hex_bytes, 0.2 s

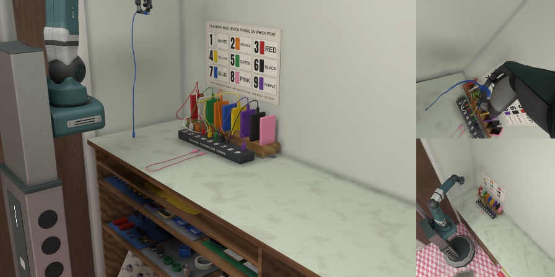R -252 178 2084, 2 100 3, 42 -3 91, 5, tips 18 33 106, 18 60 108, 6 45 63. Base. Camera 732, 0 32 95, 100 1 0

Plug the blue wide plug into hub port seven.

800800800800800800FFF800800800800800800800800800800800800
